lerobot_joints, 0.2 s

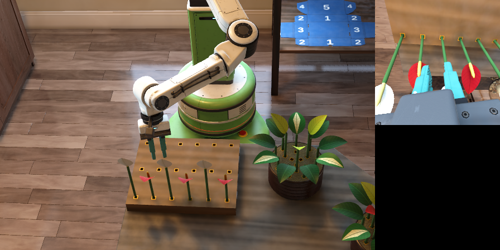R joints -35 71 95 86 -57 -79 110, 872 -87 986, 25 7 -96, -27 96 0, 24. Torso joints 582. Base. Camera 2089 247 2351, -70 -13 -71, -11 99 -8
{"j1.pos": -35.2, "j2.pos": 71.4, "j3.pos": 94.5, "j4.pos": 86.1, "j5.pos": -57.2, "j6.pos": -78.9, "j7.pos": 109.7, "grip.pos": 25, "t1.pos": 582.1, "forward.pos": 0.0, "left.pos": 0.0, "turn_left.pos": 0.0}

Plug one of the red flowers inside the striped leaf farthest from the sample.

{"j1.pos": -31.8, "j2.pos": 70.0, "j3.pos": 94.9, "j4.pos": 80.9, "j5.pos": -58.2, "j6.pos": -74.6, "j7.pos": 119.6, "grip.pos": 25, "t1.pos": 582.1, "forward.pos": -0.1, "left.pos": 0.1, "turn_left.pos": 0.0}
